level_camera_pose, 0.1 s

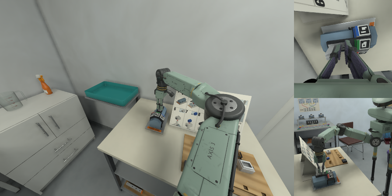R 98 437 575, 0 100 1, -52 1 -86, 10. Base. Camera 1359, 0 53 85, 100 0 0
R524609394500600501448501414010 B500500500

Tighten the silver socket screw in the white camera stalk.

R524610394500600500449500414015
